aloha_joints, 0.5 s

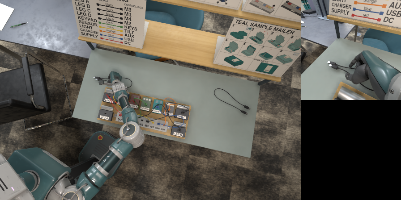R joints 78 11 -119 67 103 -15 35, 583 141 925, -29 44 -85, 90 42 -10, 11, tips 15 28 125, 15 65 125, 6 43 75, -10 40 66, -21 39 60. Torso joints 846. Base. Camera 453 -284 2155, 13 9 -99, 54 -84 -1
[1.369, 0.200, -2.075, 1.170, 1.793, -0.260, 0.616, 0.11, 0.015, 0.028, 0.125, 0.015, 0.065, 0.125, 0.006, 0.043, 0.075, -0.010, 0.040, 0.066, -0.021, 0.039, 0.060, 0.846, 0.000, 0.000, 0.000]

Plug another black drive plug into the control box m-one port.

[1.247, 0.164, -2.031, 1.076, 1.586, -0.241, 0.761, 0.11, 0.015, 0.028, 0.125, 0.015, 0.065, 0.125, 0.006, 0.043, 0.075, -0.010, 0.040, 0.066, -0.021, 0.039, 0.060, 0.845, 0.000, 0.000, 0.000]
